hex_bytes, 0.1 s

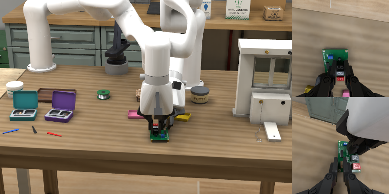R 75 715 1439, -11 55 -83, -97 -24 -3, 11. L 35 703 1383, -1 100 -1, -100 -1 -4, 18. Camera 1629, 0 40 92, 100 -1 0

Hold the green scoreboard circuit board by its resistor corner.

8198007F6800800800C247FF800805800800800AF4
